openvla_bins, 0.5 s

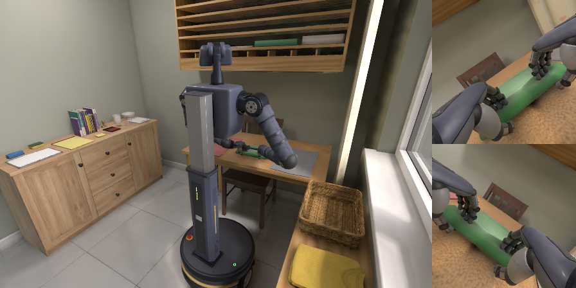R 330 88 1639, 4 65 76, 27 -73 62, 33, tips 15 23 124, 21 71 125, 4 71 125, -13 71 121, -28 74 109. L 218 66 1701, 40 72 56, -58 68 -46, 32, tips 15 -23 124, 21 -71 125, 4 -70 125, -12 -72 122, -28 -74 109. Base. Camera 788, -3 -92 -39

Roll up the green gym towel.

131 126 132 154 132 115 57 128 133 128 128 123 128 128 123 128 128 122 128 128 122 128 130 127 132 153 133 115 56 128 123 128 128 133 128 128 134 128 128 134 128 128 134 128 128 128 128
